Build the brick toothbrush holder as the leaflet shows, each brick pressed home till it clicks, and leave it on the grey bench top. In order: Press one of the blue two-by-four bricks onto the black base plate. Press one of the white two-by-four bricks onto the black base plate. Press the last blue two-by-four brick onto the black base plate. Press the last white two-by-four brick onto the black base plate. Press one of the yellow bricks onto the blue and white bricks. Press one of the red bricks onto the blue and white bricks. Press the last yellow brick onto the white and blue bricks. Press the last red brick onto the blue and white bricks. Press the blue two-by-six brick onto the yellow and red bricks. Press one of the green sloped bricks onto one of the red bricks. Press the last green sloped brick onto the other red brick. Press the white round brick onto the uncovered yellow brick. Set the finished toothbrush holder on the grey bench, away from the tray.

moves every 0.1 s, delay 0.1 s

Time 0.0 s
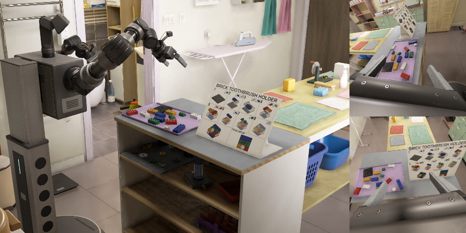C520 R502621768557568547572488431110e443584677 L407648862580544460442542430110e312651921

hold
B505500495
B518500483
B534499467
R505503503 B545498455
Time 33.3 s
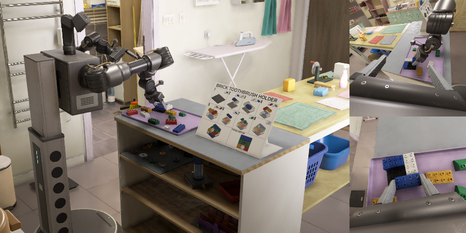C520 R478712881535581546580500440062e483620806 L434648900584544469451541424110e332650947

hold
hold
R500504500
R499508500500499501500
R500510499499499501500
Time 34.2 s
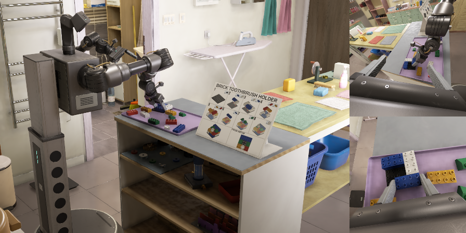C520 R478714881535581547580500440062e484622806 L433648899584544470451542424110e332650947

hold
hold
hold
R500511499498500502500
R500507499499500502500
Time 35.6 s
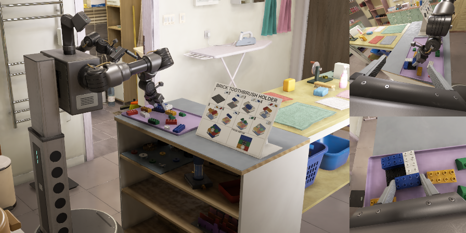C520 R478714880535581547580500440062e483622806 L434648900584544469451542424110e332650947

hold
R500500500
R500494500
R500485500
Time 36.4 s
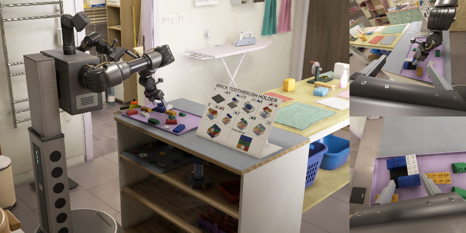C520 R477707880532581549585500447069e485616803 L434648900584544469451541424110e332650947

R479500485500471501500
R477503484500470500500
R477504484501469500500
R477504485501470501500
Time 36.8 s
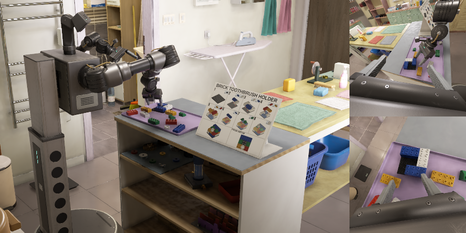C520 R469706874510581557599500483069e492616790 L434648900584544469451542424110e332650947

R477504484500470501500
R477504484500469500500e506504486
R479504486500471500500e504501490
R482503488500476500500e502501495
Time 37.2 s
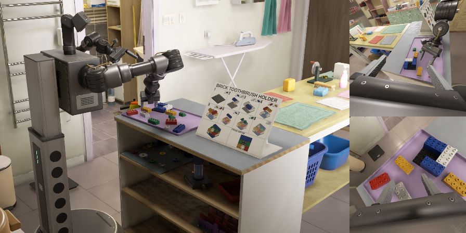C520 R459707867484581556596500527069e496619782 L434648899584544469451542424110e332650947

R485502490500480501500e502501496
R489502492500485501500
R494502495500491500500
hold
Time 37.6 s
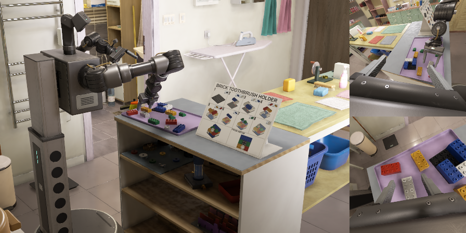C520 R453708863468581550584500554069e497619780 L434648900584544469451542424110e332650947

hold
hold
R500508500500500500471
R500516499
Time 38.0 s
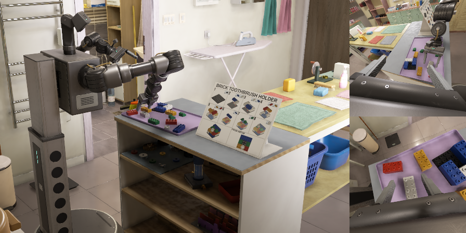C520 R452709863467581549583500556069e497619780 L434648900584544469451542424110e332650947

R500518499
R500513500
R500506500
hold
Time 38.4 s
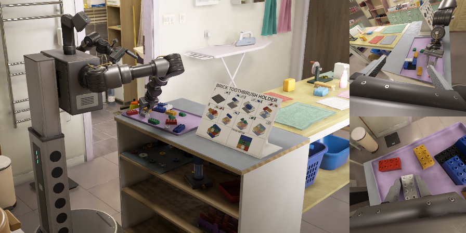C520 R452715863467581549583500556040e497624781 L434648900584544469451541424110e332650947

hold
R500500500500500500460
hold
hold
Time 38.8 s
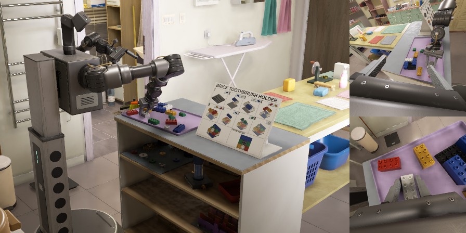C520 R452715863467581549583500556035e497624781 L434648900584544469451542424110e332650947

hold
hold
hold
R500490500500503500500
R501479501500508500500
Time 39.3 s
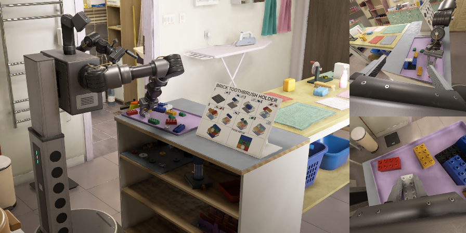C520 R452715863467581549583500556030e497624781 L434648900584544469451542424110e332650947

R504472506500516500500
R508473513500524500500e495478504
R514480523500529500500e489481518
R519488531500532500500
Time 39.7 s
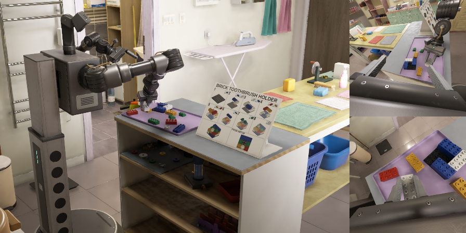C520 R455704866481581556595500532030e496617781 L434648899584544469451542424110e332650947

R522494535500533500500
R522497535500534500500
R522499534500533500500
R521500534500533499500
